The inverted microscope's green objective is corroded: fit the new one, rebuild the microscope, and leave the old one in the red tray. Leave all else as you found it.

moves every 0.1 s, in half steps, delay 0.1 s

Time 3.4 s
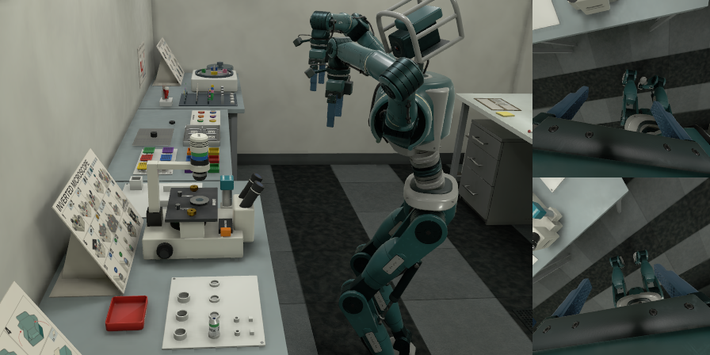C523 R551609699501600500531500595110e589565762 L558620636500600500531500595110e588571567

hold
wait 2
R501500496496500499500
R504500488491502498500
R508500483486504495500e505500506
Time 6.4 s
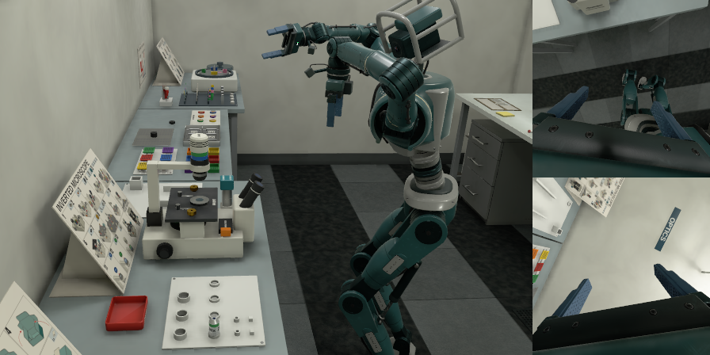C523 R504584736409525468495415447110e614579799 L558620636500600500531500595110e588571567

R523592607454552432500e517526521
R541592590456546433500e517524521
R556588571461540437500e516522518
R568582556465536437500e516520515
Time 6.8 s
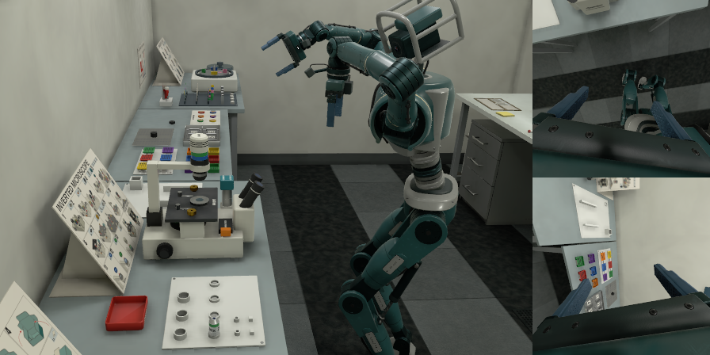C523 R513604756423562485439422488110e618584804 L558620636500600500531500595110e588571567

R575572540468530440500e515522514
R579560529471524442500e513520513
R581550520473520446500e513520513
R579538513477518452500
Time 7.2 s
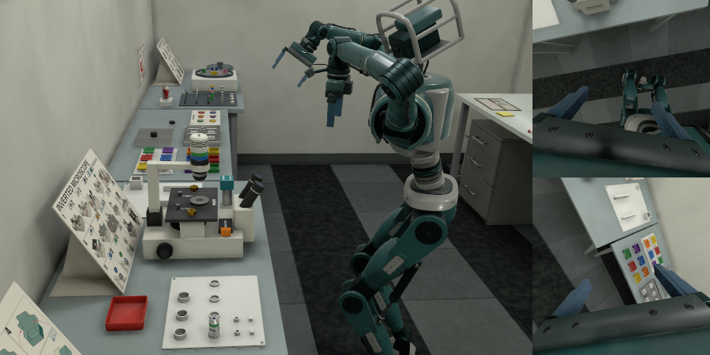C523 R530618763453586480412456517110e621589807 L558620636500600500531500595110e588571567

R574528509482514455500
R566520506485510461500
R559514503487506467500
R549508502490504474500
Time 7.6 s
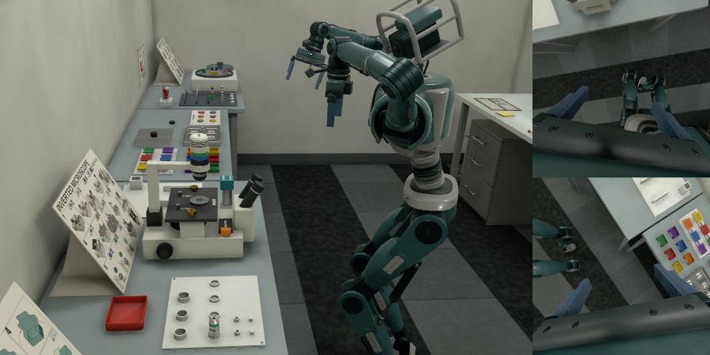C523 R547623764480594471405488529110e624592808 L558620636500600500531500595110e588571567

R539504502492504478500
R527502501492502484500
R517502501496500489500
R509502502
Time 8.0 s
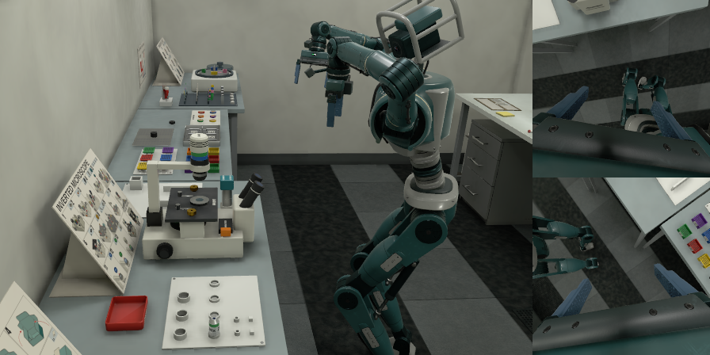C523 R552623765490594467405500531110e625592809 L558620636500600500531500595110e588571567

R503500500
hold
hold
B501501501
B504504503
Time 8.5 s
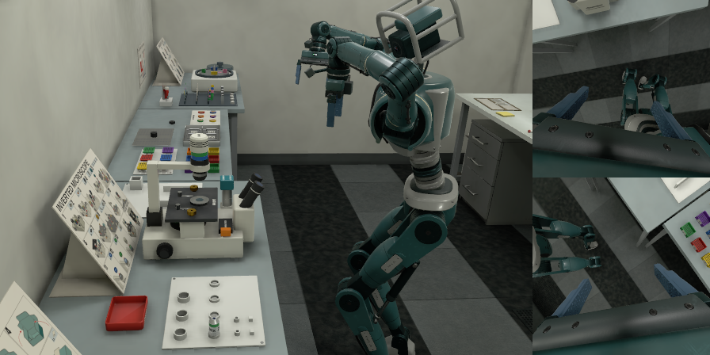C523 R552623765490594468405500530110e625592809 L558620636500600500531500595110e588571567

B508509507
B512513511
B517518515
B520522518
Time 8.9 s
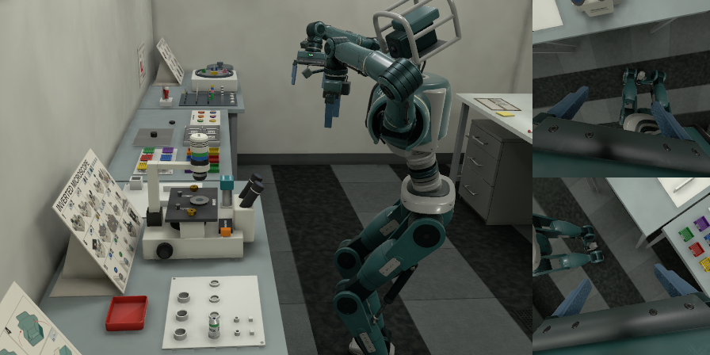C523 R545623759490594467404500528110e614592805 L554620631500600500528500596110e585571562

B523525521
B526529524
B529532527
B531534528
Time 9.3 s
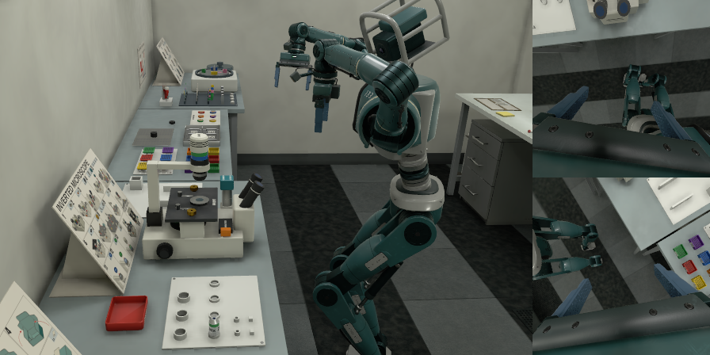C523 R526623745493594467402500521110e591592794 L544620617500600500522500598110e579571550

B532535529
B533537531
B534538532
B534538531
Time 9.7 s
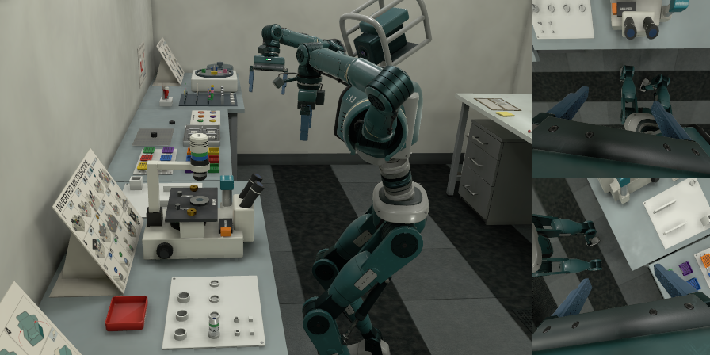C523 R502623723496594466401500512110e561592778 L531620598500600500513500599110e572571534

B534538531
B533537531
B532535529
B530533527
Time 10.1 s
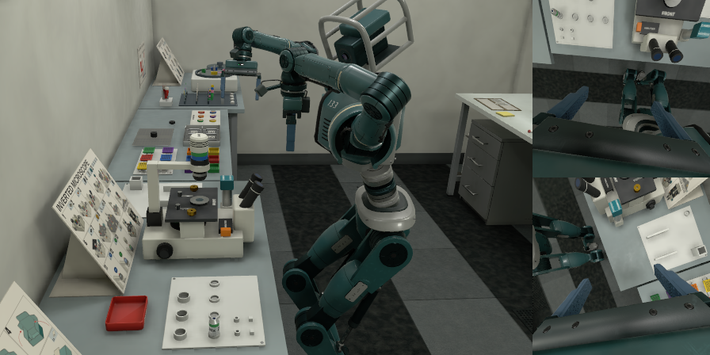C523 R479623699499594466400500503110e533592759 L520620577500600500503500600110e567571517

B527530525
B524527523
B521523520
B518519516
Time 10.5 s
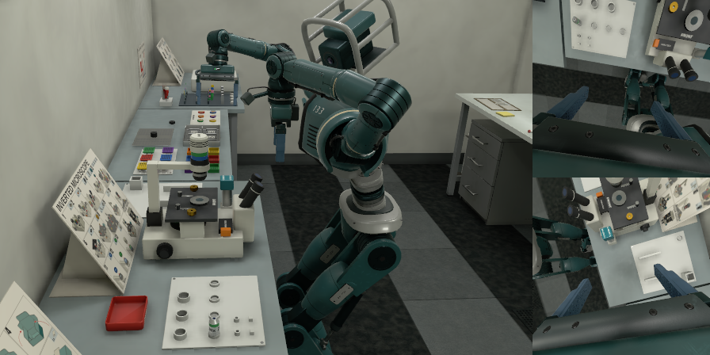C523 R463623678502594466400500495110e514592744 L513620559500600500496500600110e565571504

B515516513
B511512510
B506507506
hold
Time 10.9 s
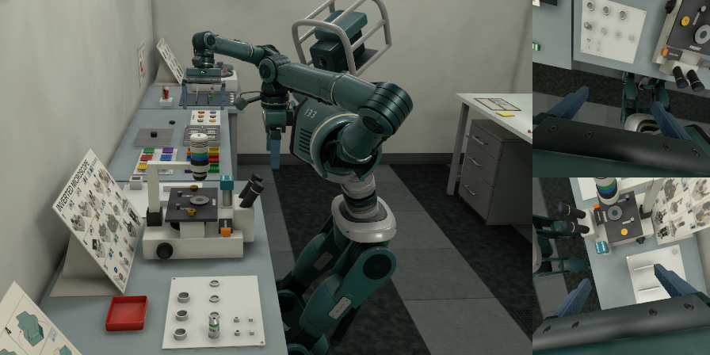C523 R455623667503594466400500491110e505592736 L510620550500600500492500600110e564571499

hold
hold
hold
hold
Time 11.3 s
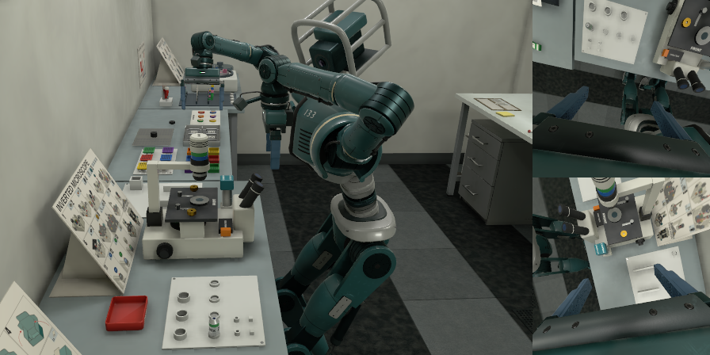C523 R456623667503594466400500491110e506592736 L510620550500600500492500600110e564571499

hold
L501500506504496501500
L501500511510492500500
L501500518516486499500e510506497
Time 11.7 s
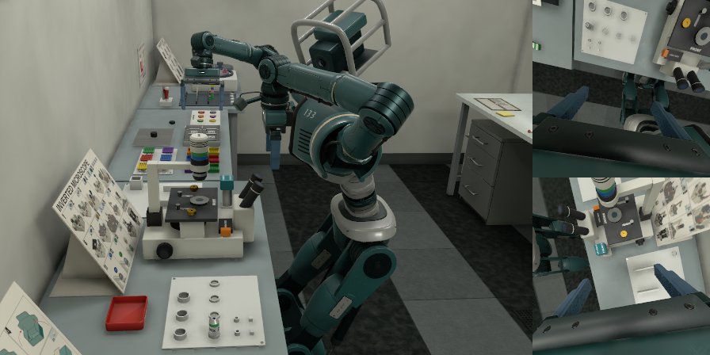C523 R456623667503594466400500491110e506592736 L510620551500600502490498599110e564572498

L500496526523480500500e517506498
L499492534531474499500e519512495
L498488542537468498500e520518490
L496482548544462496500e521522489
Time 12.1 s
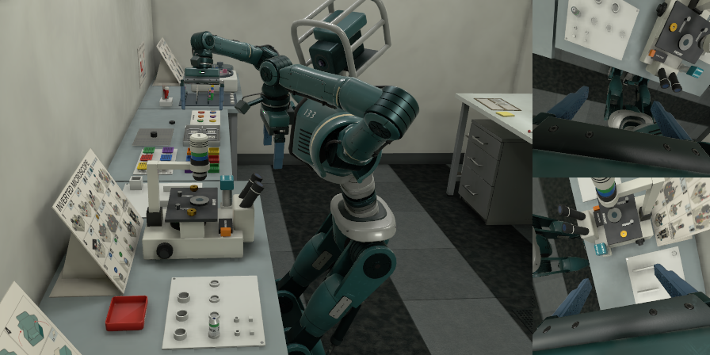C523 R456623667503594466400500491110e506593736 L510619557499598521473479594110e568575497

L492472552551456494500e524526488
L488462554557452489500e524530488
L484448553563450483500e523534487
L476432550570448478500e521538486
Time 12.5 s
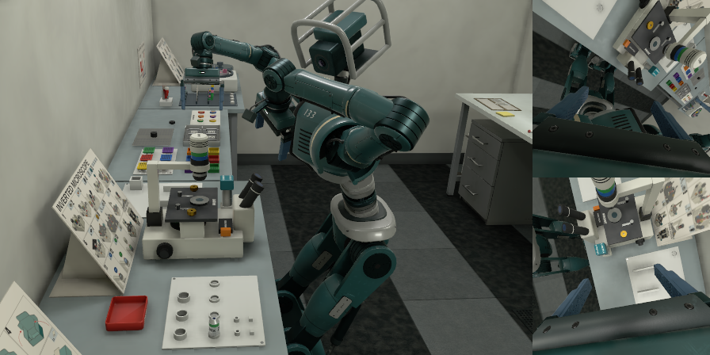C523 R456623667503594466400500491110e506593736 L508612569491582556443450565110e574581495

L471418544578446472500e519542485
L467406530584446464500e519546485
L459396514588450455500
L452390496593454448500
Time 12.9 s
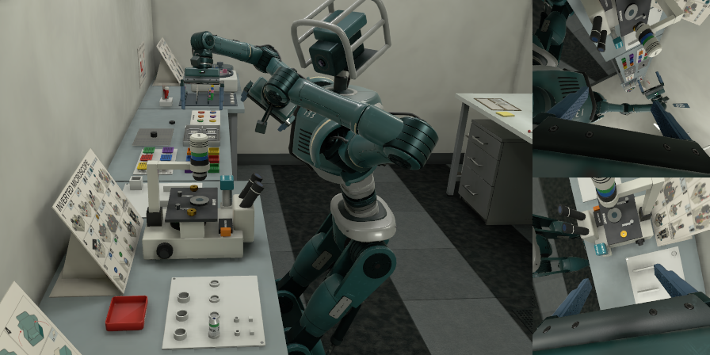C523 R456623667503594466400500491110e506592736 L500590578474535590412452493110e577590491

L446390475599458440500
L442398455604464431500e499554484
L435412437606470425500e491554485
L428432424608478419500e485552486
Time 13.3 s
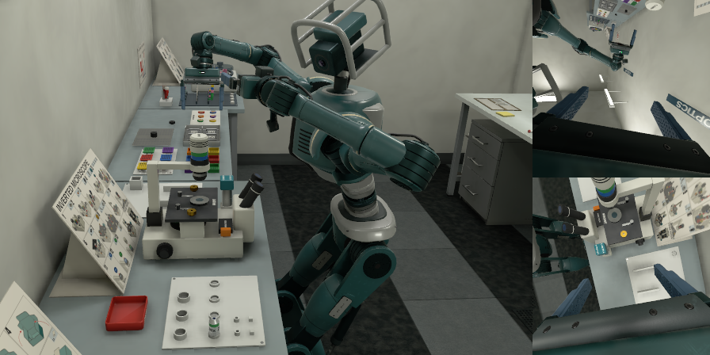C523 R456623667503594466400500491110e506592736 L489570571455489588411512456110e577601488

L420460417608486417500e479544488
L414488418607492414500e474540488
L409516422604494411500
L404544428599492412500
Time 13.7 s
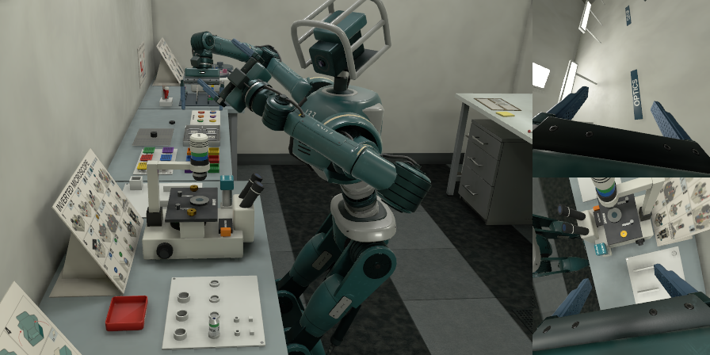C523 R456623667503594466400500491110e506593736 L472563554429464561450586492110e572610486

L401572438587490413500
L406588455569488417500
L418602472549488421500
Re501500498 L435610490530490422500e434502500
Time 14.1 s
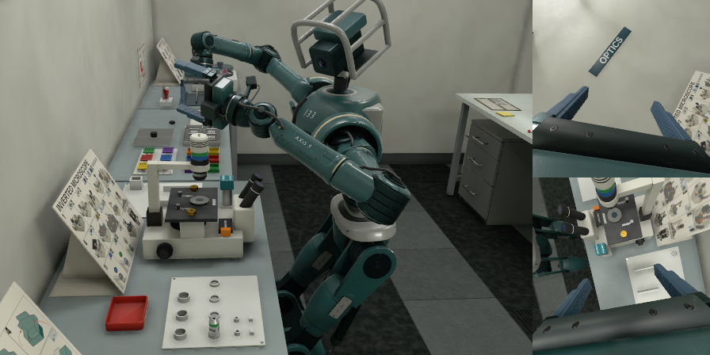C523 R456623667503594466400500491110e506593736 L451580542408488538508588546110e559615484

L451612505516494424500e436488504
L464622517507498417500e431478507
L485614529495506422500e430472512
L507594531489512433500e439474513
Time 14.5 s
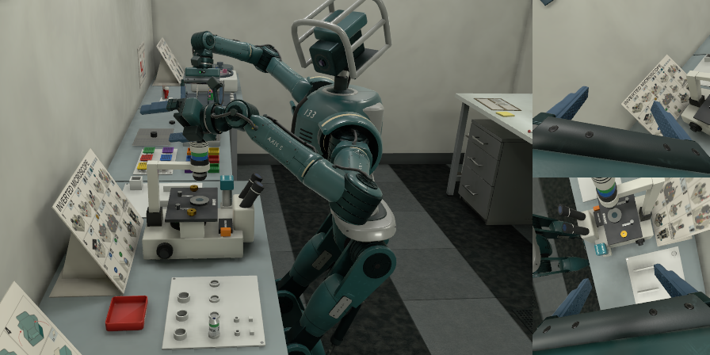C523 R455623667503594466400500491110e506592736 L441606545417542536555564553110e546611485

L524576531487518439500e446474514
L534560529485522445500e452468516
L540546526485522451500e459466517
L546534523484522455500e464466517
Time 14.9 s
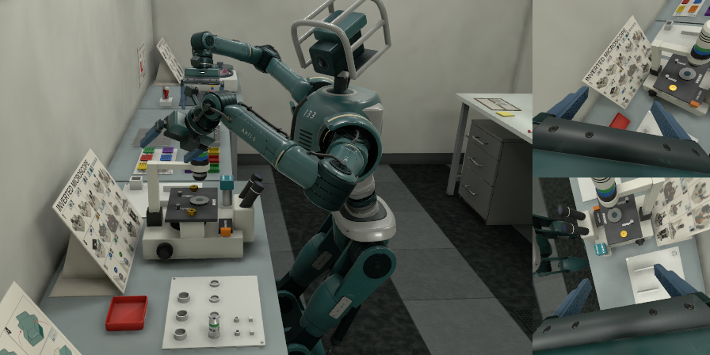C523 R455623667503594466400500491110e506592736 L447619550444573539582542539110e535604489

L549522518486524459500e467472517
L547512514488522463500e472472516
L543506510489520469500e478472516
L538500507491518473500e482476514
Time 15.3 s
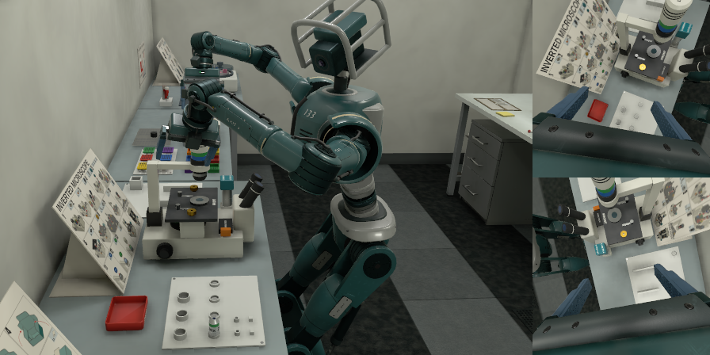C523 R456623667503594466400500491110e506592736 L457624554475589538596518522110e529598492

L534498506493516477500e486480512
L526496502494512482500e490482510
L519496502497508488500e492490507
L513498500499506492500e496492505
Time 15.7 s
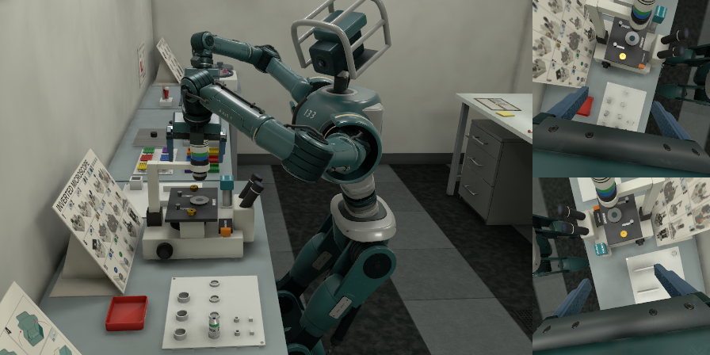C523 R456623667503594466400500491110e506592736 L464623555494594535599503511110e526594494

L507500501498504496500
L502498501
hold
hold
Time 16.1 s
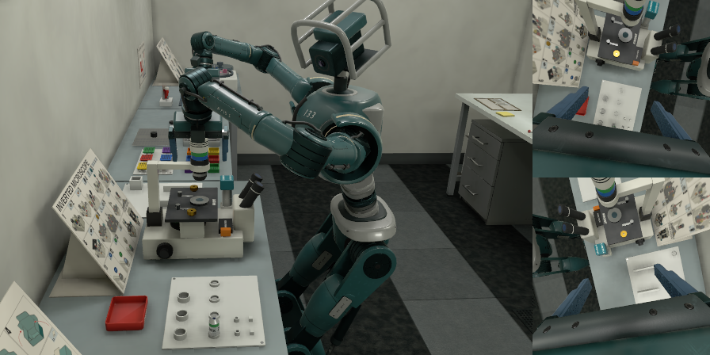C523 R456623667503594466400500491110e506593736 L465623555497594534600500508110e526594495

R491512488496500499460 L496518505496512505460
R480526474490500500460 L493538509490528510460
R466542459484500498460 L486560515483548512460
R458552447478500498460 L484576518479560514460
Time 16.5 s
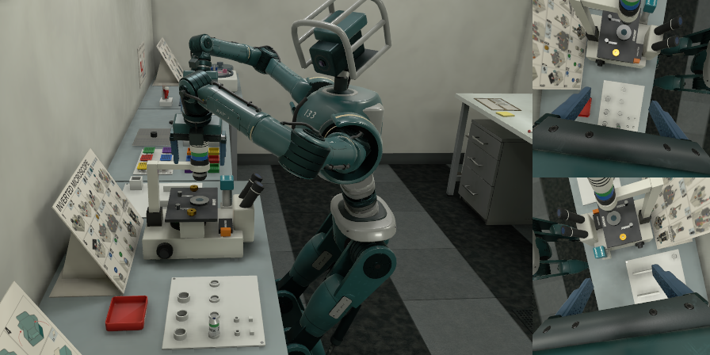C523 R453627663503592461400500492094e503595734 L464628557497596529600505493093e523595496

R451562439476500499464 L483586522476570514460e458510521
R451564436476500499500 L483586522475572513460e455508526
R451564436476500499500 L484584521475572509465e451512530
R451562436476500499500 L484578518478566506500e453516532
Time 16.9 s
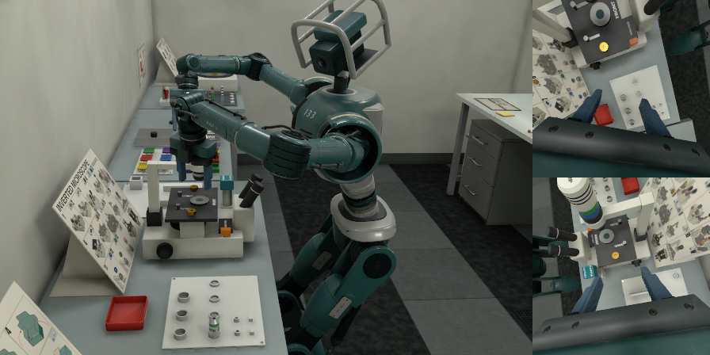C523 R442640650505584446400501491058e494602729 L460647561499599512581507442057e513598502

R449562435474500498500 L486560515483552502500e465510526
R449562435473500499500 L493540509489534501500
R449564435474500500500 L496520505494518501500
R452562438476500499500e464554452
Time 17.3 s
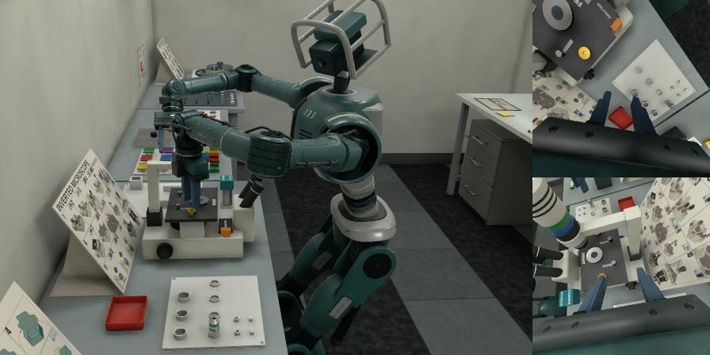C523 R431654636507572431400501491054e485613720 L458659564500600500556500417036e507599506

R462558438480500500500e470548451 L500500500
R475552440487502500500e476542456
R490540451493502499500e483528467
R497528465
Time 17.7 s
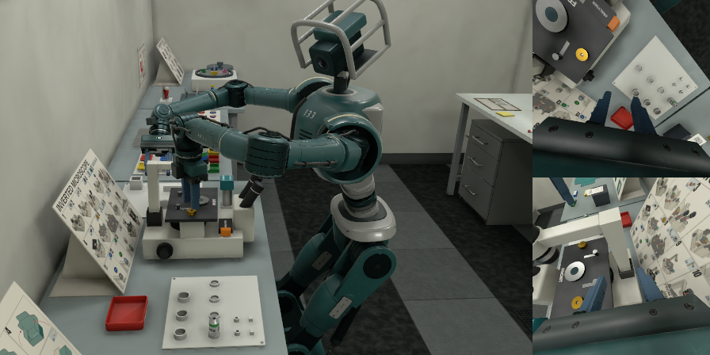C523 R424666622507562422400500491054e479622710 L458659564500600500556500417036e507600506

R499514484
R501504496
hold
hold
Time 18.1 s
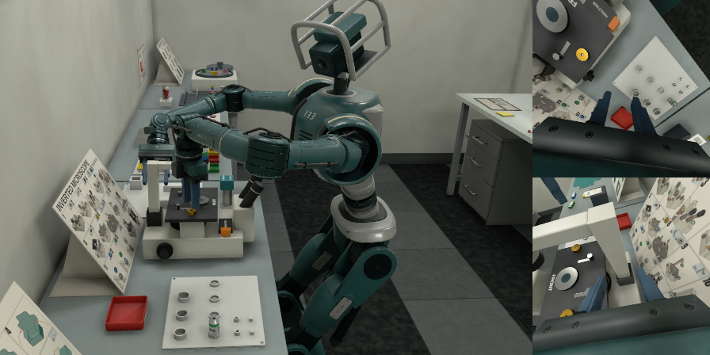C523 R424669619507562422400500492054e478623709 L458659564500600500556500417036e507600506

R502510484
R504522465
R506530454
R507532452
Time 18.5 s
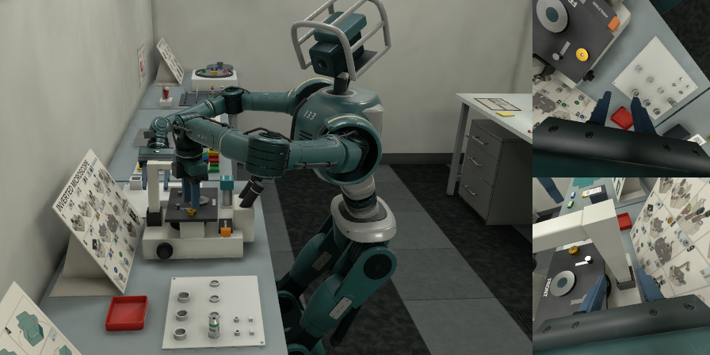C523 R425673613507562422400500491054e477625705 L458659564500600500556500417036e507600506

R506530456
R504526465
R500514480
R501504493
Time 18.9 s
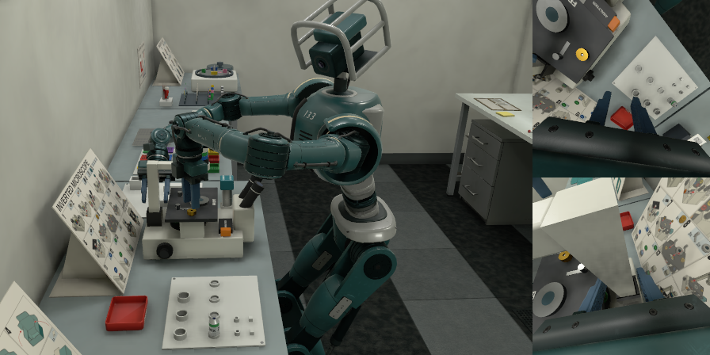C523 R426678605507562422400500491054e475628699 L458659564500600500556500417036e507600506

hold
R502500501500500500465
hold
hold
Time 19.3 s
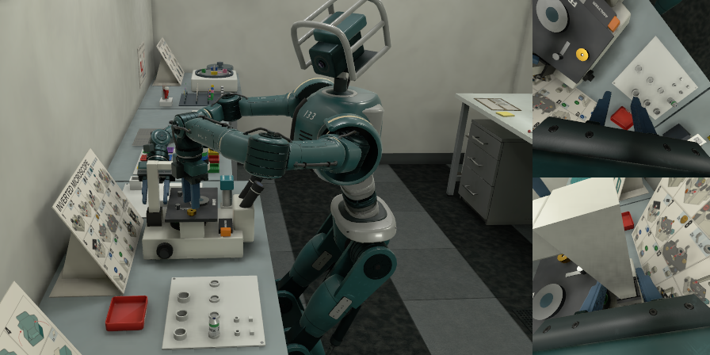C523 R426678605507562422400500491041e475628699 L458659564500600500556500417036e507600506

hold
hold
hold
hold
hold
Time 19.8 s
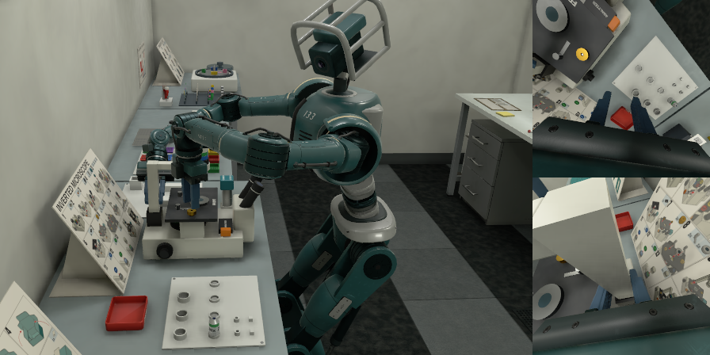C523 R425678605507562422400500491030e475629699 L458659564500600500556500417036e507600506

R506488499e500488503
R506476499e501480506
R506456499e498474506
R504432501e498464509
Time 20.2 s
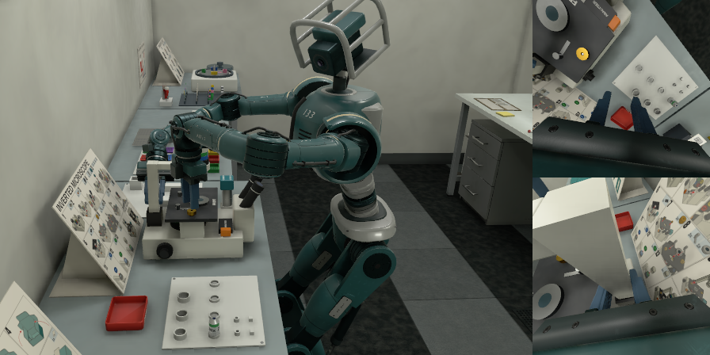C523 R425677605507562422400500491030e475627699 L457659564501600500556500417036e507600506

R504416505e499456512
R501428516e503468515 Le500504500
R494452541e509480527
R485466565498502496500e515488537
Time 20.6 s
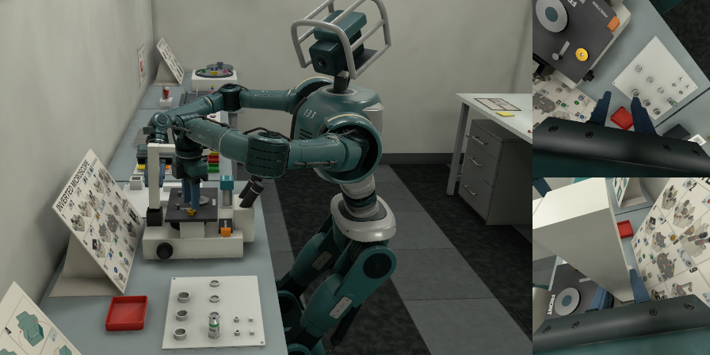C523 R425662609506562422400499491030e476619704 L458659564500600500556500417036e507600506

R479486582498510496500e520496546 Le499500502
R474494586498522496500e527492556
R473496580500534497500
R475494574499542494500
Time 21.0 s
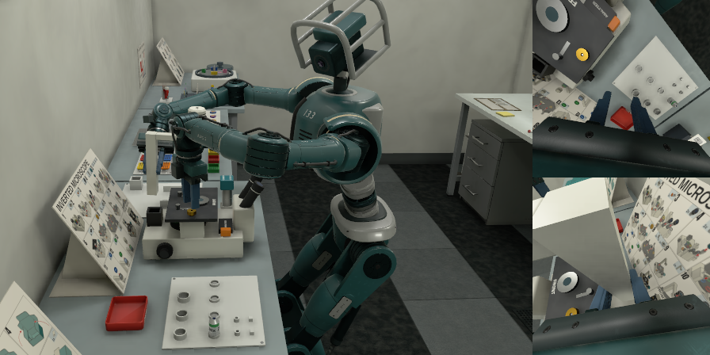C523 R419661627493562422400498508030e482618716 L458659564500600500556500417036e507600506

R476496567498546493500
R475498564496548495500
R475496564498548496500e532466537
R477496566498546496500
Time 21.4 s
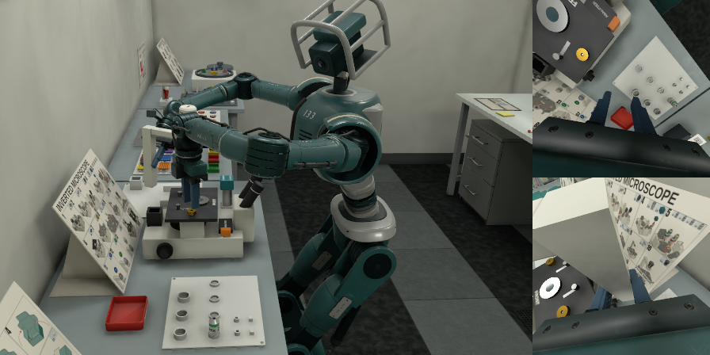C523 R413662642466562429410500543030e490613726 L458659564500600500556500417036e507600506

R477498566497546498500
R477502566497546498500
R479504562497542498500
R484504556496536499500e508458499
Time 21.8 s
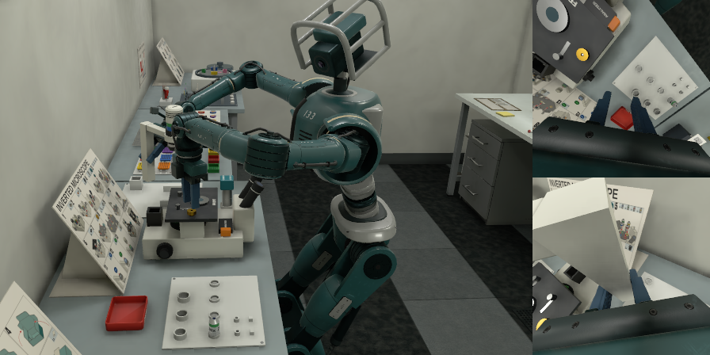C523 R408664656444563446430499571030e494603729 L458659564500600500556500417036e507600506

R485508555496534499500e508478503
R487514556495534496500e511514516
R485520562495536496500e516546528
R483526571496538499500e519558530
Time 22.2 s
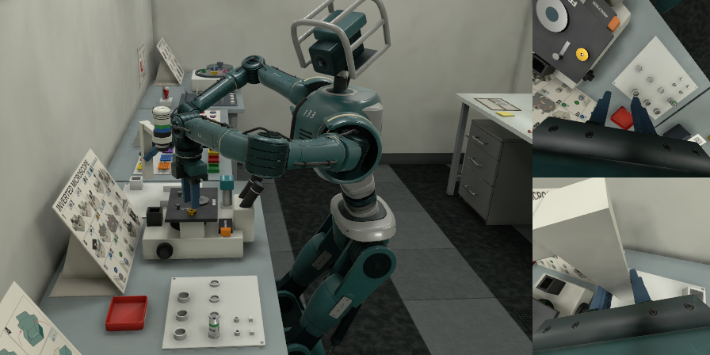C523 R403668669432563463451499587030e496604732 L458659564500600500556500417036e507600506

R481530579494540501500e516552522
R480536581494538501500e512540514
R482538575494532501500e508530509
R487534563496526499500e505528506
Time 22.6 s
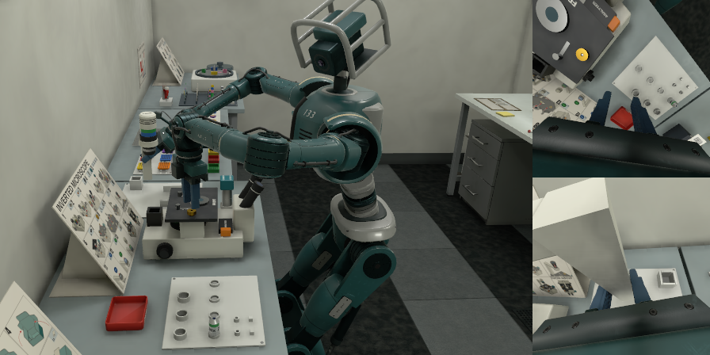C523 R399677687424563483477499597030e498614735 L458659564500600500556500417036e507600506

R488526551497522500500e502522504
R492520537497516500500e501514498
R496512525496510502500e502508501
R500502513494506501500e503504502
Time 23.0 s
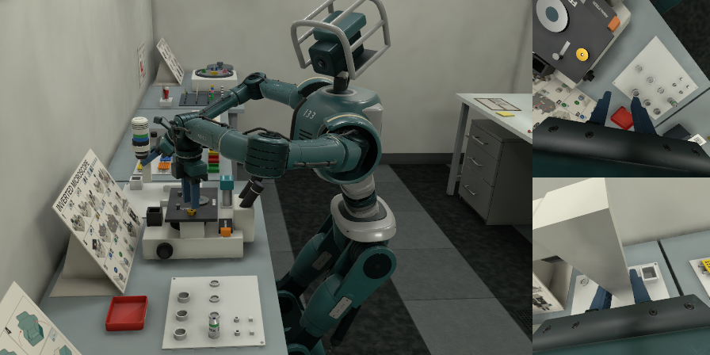C523 R396682696422563493490499599030e498617735 L458659564500600500556500417036e507600506

Re502504501
hold
hold
R501496498496500502500
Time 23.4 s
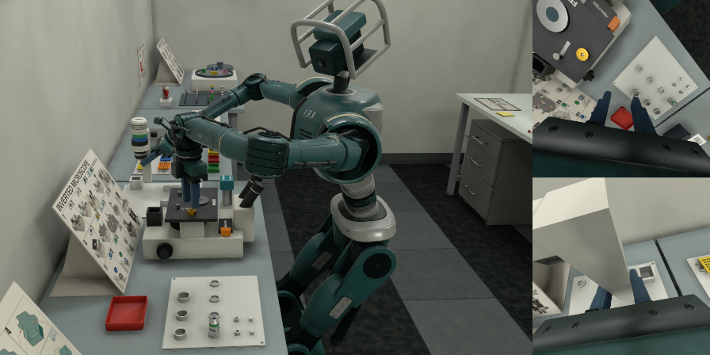C523 R396683696422563494491499600030e498618735 L458659564500600500556500417036e507600506

hold
R500494500493500502500
R493494509
R481494521
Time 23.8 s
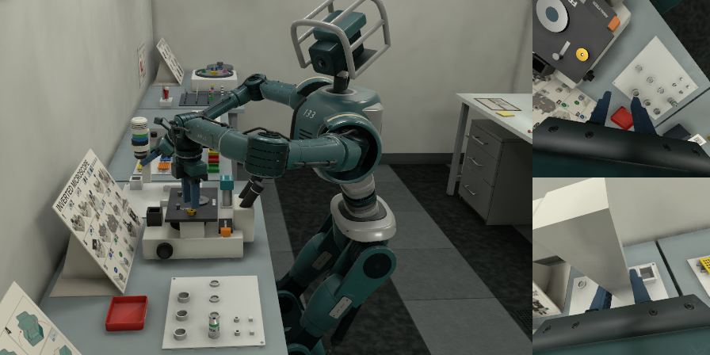C523 R395682697421562493491500600030e498618735 L458659564500600500556500417036e507600506

R468496531
R462496536494502501500e479486484
R458494544
R461494541
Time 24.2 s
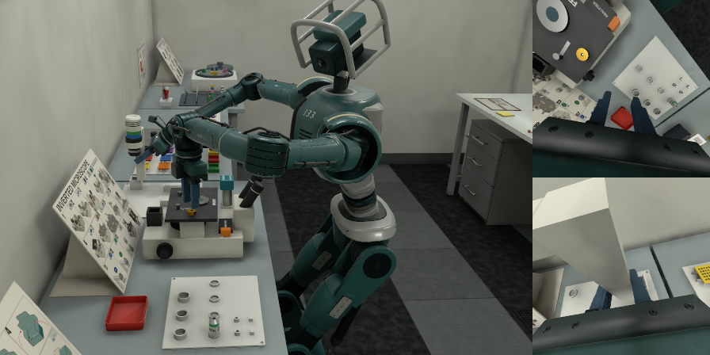C523 R387683706421561493492501600030e494616731 L458659564500600500556500417036e507600506

R472504529e484502485
R485512516e487520490
R495522506e498522496
R501528498e498520496
